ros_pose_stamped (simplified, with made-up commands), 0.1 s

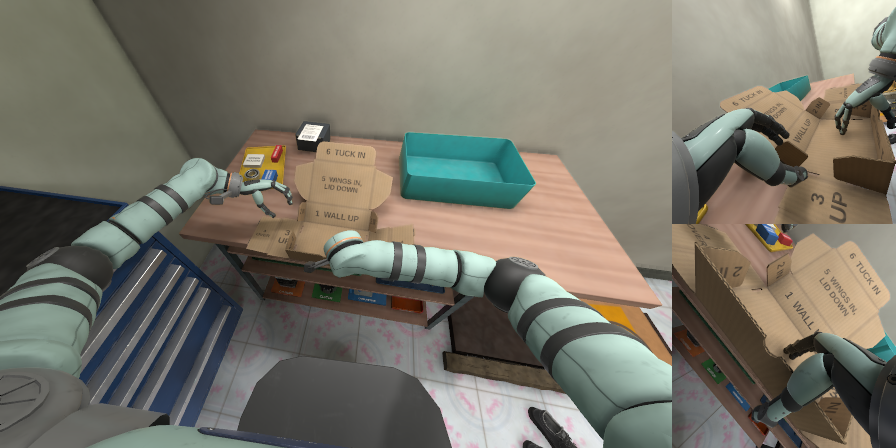R 429 40 817, -6 0 -100, 99 9 -6, 81, tips 13 -7 103, 18 88 105, 4 89 105. L 529 217 902, -22 -54 -81, -64 71 -30, 45, tips 13 -11 104, 18 -68 105, 3 -68 105. Base. Head 6 46. Camera 128 10 1369, 61 8 -79, 11 -99 -1
right_pose: {position: {x: 0.4290, y: 0.0400, z: 0.8174}, orientation: {x: -0.672, y: -0.740, z: 0.018, w: 0.021}}
right_gripper: {position: 0.0806}
right_thumb: {thumb_x: 0.0135, thumb_y: -0.0066, thumb_z: 0.1025}
right_index: {index_x: 0.0181, index_y: 0.0884, index_z: 0.1045}
right_middle: {middle_x: 0.0036, middle_y: 0.0895, middle_z: 0.1051}
left_pose: {position: {x: 0.5290, y: 0.2170, z: 0.9016}, orientation: {x: 0.304, y: -0.903, z: 0.232, w: 0.197}}
left_gripper: {position: 0.0449}
left_thumb: {thumb_x: 0.0130, thumb_y: -0.0106, thumb_z: 0.1043}
left_index: {index_x: 0.0179, index_y: -0.0682, index_z: 0.1052}
left_middle: {middle_x: 0.0032, middle_y: -0.0681, middle_z: 0.1051}
base: {forward: 0.0000, left: 0.0000, turn_left: 0.000}
head: {pan: 0.112, tilt: 0.798}

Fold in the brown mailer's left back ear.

right_pose: {position: {x: 0.4290, y: 0.0389, z: 0.8077}, orientation: {x: -0.672, y: -0.739, z: 0.033, w: 0.038}}
right_thumb: {thumb_x: 0.0136, thumb_y: -0.0058, thumb_z: 0.1027}
right_index: {index_x: 0.0177, index_y: 0.0885, index_z: 0.1045}
right_middle: {middle_x: 0.0033, middle_y: 0.0967, middle_z: 0.1049}
left_pose: {position: {x: 0.5349, y: 0.2010, z: 0.8996}, orientation: {x: 0.374, y: -0.819, z: 0.309, w: 0.305}}
left_gripper: {position: 0.0453}
left_thumb: {thumb_x: 0.0132, thumb_y: -0.0103, thumb_z: 0.1043}
left_index: {index_x: 0.0179, index_y: -0.0684, index_z: 0.1052}
left_middle: {middle_x: 0.0032, middle_y: -0.0683, middle_z: 0.1051}
base: {forward: 0.0000, left: 0.0001, turn_left: 0.000}
head: {pan: 0.111, tilt: 0.798}
